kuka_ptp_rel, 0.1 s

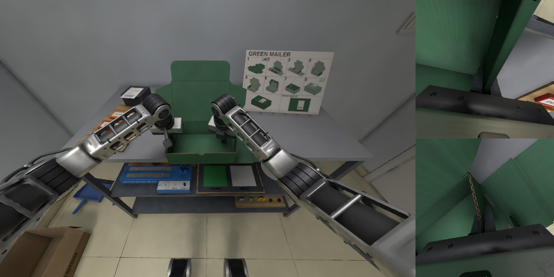R joints 46 3 -42 77 18 -103 62, 537 -72 17, 25 -11 -96, -40 -91 1, 3. L joints 50 28 -53 93 40 -91 -132, 534 147 34, 34 1 -94, -2 100 0, 10. Torso joints 418. Base. Head 0 46. Camera 119 0 452, 70 0 -71, 0 -100 0

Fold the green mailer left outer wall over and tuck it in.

R: GRIP(0.7)
L: GRIP(7.7)
